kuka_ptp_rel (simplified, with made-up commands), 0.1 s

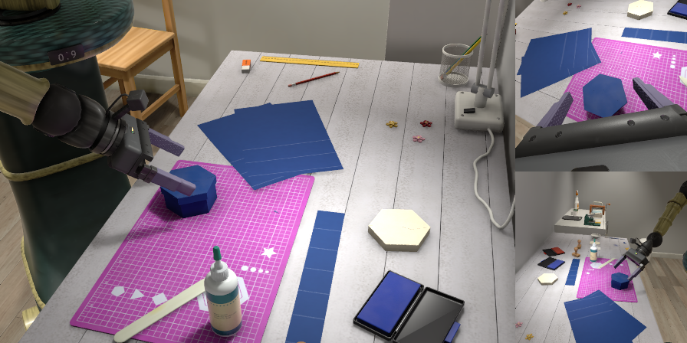R joints 42 74 42 133 -35 -14 113, 425 139 754, 19 73 -65, 97 -24 1, 110. Torso joints 642. Camera 1182 -91 1311, -72 36 -59, 48 88 -6

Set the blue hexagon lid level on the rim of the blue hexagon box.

PTP_REL {A1 1.26, A2 -2.52, A3 1.11, A4 1.27, A5 0.84, A6 1.38, A7 0.50}
